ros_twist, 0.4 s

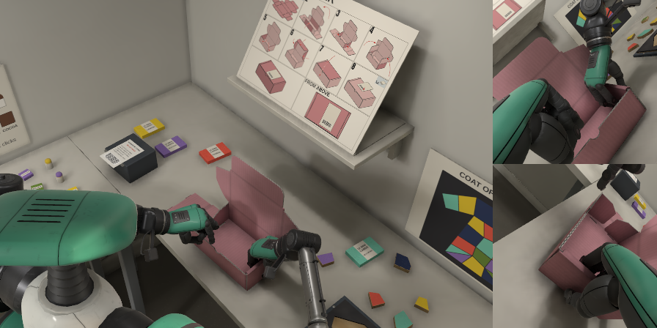R 504 -95 822, 1 -1 -100, 7 100 -1, 5, tips 16 39 123, 21 59 126, 4 58 125, -13 56 122, -27 56 109. L 454 30 919, 38 -25 -89, -69 56 -46, 0, tips 21 -44 80, 17 -47 124, 6 -44 74, -10 -40 66, -22 -39 60. Base. Camera -201 -534 1972, 60 42 -68, 57 -82 0

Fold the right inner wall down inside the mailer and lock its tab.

right_twist: {linear: {x: 0.005, y: -0.014, z: -0.001}, angular: {x: 0.00, y: 0.01, z: 0.17}}
right_gripper: {position: 0.000}
right_thumb: {thumb_x: 0.000, thumb_y: 0.000, thumb_z: 0.000}
right_index: {index_x: 0.000, index_y: 0.000, index_z: 0.000}
right_middle: {middle_x: 0.000, middle_y: 0.000, middle_z: 0.000}
right_ring: {ring_x: 0.000, ring_y: 0.000, ring_z: 0.000}
right_little: {little_x: 0.000, little_y: 0.000, little_z: 0.000}
left_twist: {linear: {x: 0.034, y: 0.164, z: -0.014}, angular: {x: 0.19, y: 0.14, z: -0.53}}
left_gripper: {position: 0.000}
left_thumb: {thumb_x: 0.000, thumb_y: 0.000, thumb_z: 0.000}
left_index: {index_x: 0.000, index_y: 0.000, index_z: 0.000}
left_middle: {middle_x: 0.000, middle_y: 0.000, middle_z: 0.000}
left_ring: {ring_x: 0.000, ring_y: 0.000, ring_z: 0.000}
left_little: {little_x: 0.000, little_y: 0.000, little_z: 0.000}
cmd_vel: {linear: {x: 0.000, y: 0.000}, angular: {z: 0.000}}
